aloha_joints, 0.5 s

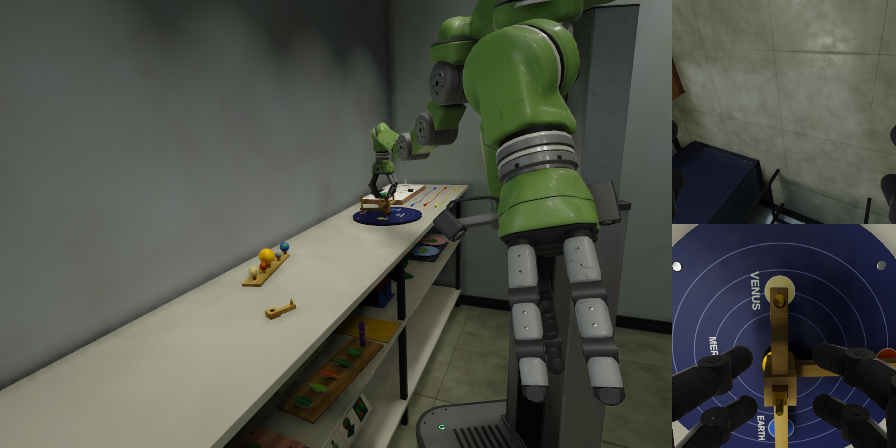R joints 79 43 15 45 134 128 84, 196 -771 106, 0 -1 -100, 88 -48 1, 36, tips 18 -27 147, 18 26 147, -18 27 147, -18 -26 147. L joints 60 -5 67 69 121 129 124, 293 673 248, 4 50 -87, -54 -72 -44, 126, tips 18 74 147, 18 -74 147, -18 -74 147, -18 74 147. Torso joints 702. Base. Camera 470 925 437, -3 -97 -25, -100 5 -7
[1.051, -0.084, 1.168, 1.198, 2.111, 2.257, 2.166, 1.00, 0.018, 0.074, 0.147, 0.018, -0.074, 0.147, -0.018, -0.074, 0.147, -0.018, 0.074, 0.147, 1.372, 0.748, 0.257, 0.793, 2.344, 2.237, 1.473, 0.29, 0.018, -0.027, 0.147, 0.018, 0.026, 0.147, -0.018, 0.027, 0.147, -0.018, -0.026, 0.147, 0.702, 0.000, 0.000, 0.000]

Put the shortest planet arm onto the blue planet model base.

[1.052, -0.084, 1.168, 1.198, 2.111, 2.258, 2.166, 1.00, 0.018, 0.074, 0.147, 0.018, -0.074, 0.147, -0.018, -0.074, 0.147, -0.018, 0.074, 0.147, 1.179, 0.367, 0.536, 1.127, 2.178, 2.397, 1.259, 0.29, 0.018, -0.027, 0.147, 0.018, 0.026, 0.147, -0.018, 0.026, 0.146, -0.018, -0.026, 0.147, 0.702, 0.000, 0.000, 0.000]
